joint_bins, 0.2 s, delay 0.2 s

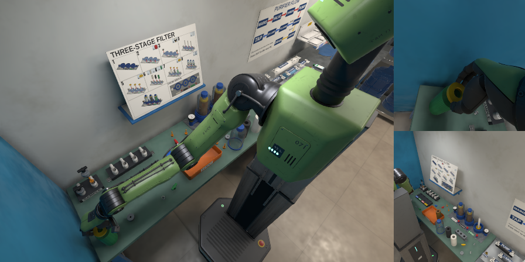R joints 24 17 67 -58 27, 606 -350 152, 0 0 -100, 87 -49 0, 44, tips 14 17 124, 24 76 125, 6 77 126, -10 43 56. Torso joints 936. Base. Camera 498 40 1010, -46 -44 -77, -72 69 3

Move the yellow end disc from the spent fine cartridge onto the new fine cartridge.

129 128 125 130 128 78 128 128 128 128 128 128 128 128 128 128 128 128 128 128 128 128
